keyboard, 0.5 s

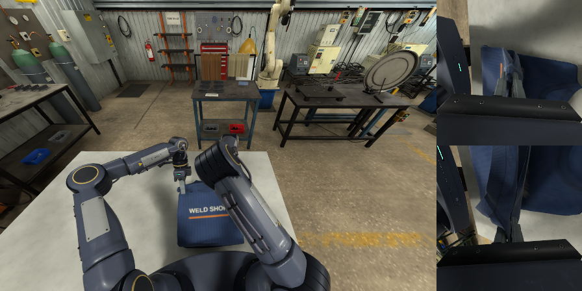R 64 627 384, 5 86 -50, -9 50 86, 8. L -165 628 361, 5 87 -50, -9 50 86, 10. Base. Camera 1607, 0 68 73, 100 0 0

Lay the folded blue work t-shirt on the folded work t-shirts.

R> a2 f32 w26 k5 l1 x1 L> a2 f31 w26 k5 x1
